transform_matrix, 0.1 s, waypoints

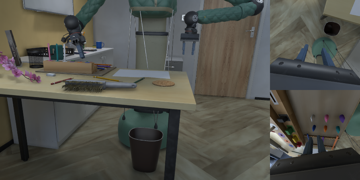R 608 -332 818, 21 37 -91, -95 -13 -27, 15. L 383 291 842, 0 0 -100, 0 -100 0, 46. Base. Camera 1739 190 958, -95 -17 -27, -18 98 2
right matrix: 0.221 -0.953 0.208 0.608 -0.920 -0.132 0.369 -0.332 -0.324 -0.273 -0.906 0.818; gripper: 0.015
left matrix: 1.000 0.001 -0.003 0.383 0.001 -1.000 -0.003 0.291 -0.003 0.003 -1.000 0.842; gripper: 0.046
base: 0.000 0.000 0.000

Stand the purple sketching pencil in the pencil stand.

right matrix: -0.006 -1.000 0.012 0.585 -0.857 0.011 0.515 -0.249 -0.515 -0.007 -0.857 0.798
base: 0.000 0.000 -0.001
